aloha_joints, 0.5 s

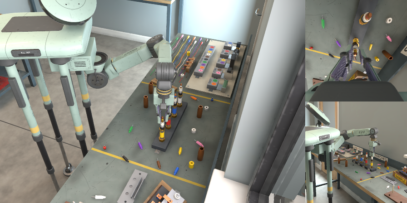R joints -6 116 75 95 62 101 2, 546 -354 1023, 0 0 -100, 99 -13 0, 18. Torso joints 602. Base. Camera 444 -1230 1854, 5 76 -64, 100 -6 0
[-0.097, 2.019, 1.314, 1.657, 1.089, 1.764, 0.040, 0.15, 0.602, 0.000, 0.000, 0.000]

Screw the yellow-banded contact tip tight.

[-0.107, 2.023, 1.314, 1.669, 1.084, 1.753, -1.147, 0.15, 0.603, 0.000, 0.000, 0.000]
